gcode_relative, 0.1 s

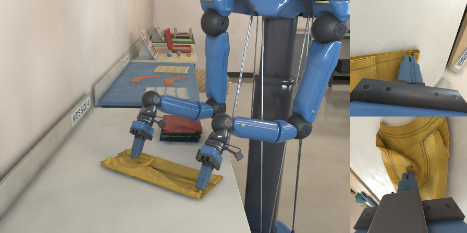R 450 -356 35, 56 4 -83, -83 2 -56, 3. L 519 -50 26, 66 -1 -75, 75 -2 66, 3. Base. Camera 1481 371 605, -83 -45 -31, -48 88 2

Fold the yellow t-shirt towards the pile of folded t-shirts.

T1 G91 G1 X-5.0 Y0.3 Z1.2 A0.3 B0.0 C0.2 S2.4
T2 G91 G1 X-0.9 Y0.5 Z0.3 A0.0 B0.0 C0.0 S1.6
